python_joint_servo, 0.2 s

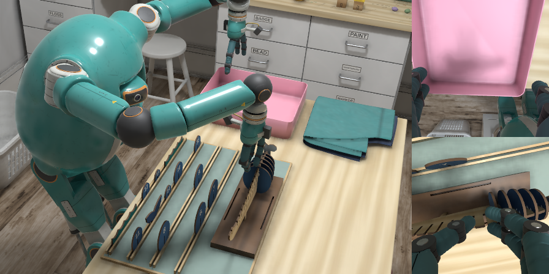R joints 104 58 -65 80 98 -98 -36, 565 -188 149, -1 6 -100, 13 99 6, 13, tips 0 -15 145, 12 14 147, -12 16 148. L joints 77 85 -28 124 -71 109 -28, 373 287 189, 1 0 -100, 0 -100 0, 126, tips 0 75 145, 12 -74 147, -12 -74 147. Torso joints 439. Base. Camera 830 -1384 1062, -25 78 -57, 94 33 4
right.servo_j([1.814, 1.006, -1.141, 1.394, 1.710, -1.704, -0.630])
right.gripper.move(0.013)
right.move_thumb(0.000, -0.015, 0.145)
right.move_index(0.012, 0.014, 0.147)
right.move_middle(-0.012, 0.016, 0.148)
left.servo_j([1.352, 1.484, -0.495, 2.160, -1.247, 1.908, -0.487])
left.gripper.move(0.126)
left.move_thumb(0.000, 0.075, 0.145)
left.move_index(0.012, -0.074, 0.147)
left.move_middle(-0.012, -0.074, 0.147)
torso.move(0.439)
base.move(0.000, 0.000, 0.000)

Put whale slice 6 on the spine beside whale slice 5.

right.servo_j([1.785, 1.096, -1.131, 1.485, 1.716, -1.698, -0.371])
right.gripper.move(0.012)
right.move_thumb(0.000, -0.014, 0.145)
right.move_middle(-0.012, 0.015, 0.147)
left.servo_j([1.351, 1.483, -0.496, 2.159, -1.248, 1.908, -0.488])
